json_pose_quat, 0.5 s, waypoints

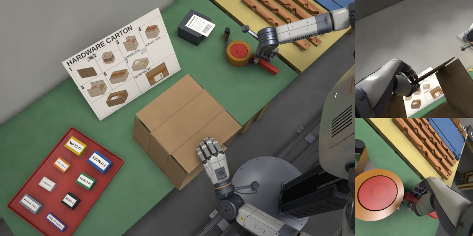R 282 -453 834, 10 24 -97, -37 -89 -26, 18, tips 15 29 124, 21 62 125, 4 63 125, -12 61 122, -28 60 110. L 404 34 985, 55 -74 -38, -23 30 -93, 10, tips 15 -34 124, 21 -59 125, 4 -59 125, -12 -54 122, -28 -56 109. Base. Camera 419 381 2030, 10 -36 -93, -96 -27 0
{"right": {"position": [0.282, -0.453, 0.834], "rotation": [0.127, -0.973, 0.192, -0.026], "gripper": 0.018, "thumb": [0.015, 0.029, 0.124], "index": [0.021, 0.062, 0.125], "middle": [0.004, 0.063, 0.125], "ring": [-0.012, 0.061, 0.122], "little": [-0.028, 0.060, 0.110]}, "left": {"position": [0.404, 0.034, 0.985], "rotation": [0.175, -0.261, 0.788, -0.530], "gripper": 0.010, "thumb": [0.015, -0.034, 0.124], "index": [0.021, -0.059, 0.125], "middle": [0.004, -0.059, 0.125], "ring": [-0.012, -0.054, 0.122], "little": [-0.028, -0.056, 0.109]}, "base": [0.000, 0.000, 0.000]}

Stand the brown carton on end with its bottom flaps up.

{"right": {"position": [0.280, -0.444, 0.833], "rotation": [0.128, -0.972, 0.194, -0.027], "gripper": 0.003, "thumb": [0.017, 0.054, 0.116], "index": [0.020, 0.051, 0.122], "middle": [0.004, 0.057, 0.123], "ring": [-0.013, 0.057, 0.121]}, "left": {"position": [0.405, 0.033, 0.992], "rotation": [0.165, -0.267, 0.796, -0.517], "gripper": 0.000, "thumb": [0.016, -0.044, 0.122], "index": [0.021, -0.050, 0.124], "middle": [0.004, -0.052, 0.125], "ring": [-0.012, -0.052, 0.121], "little": [-0.027, -0.052, 0.109]}}
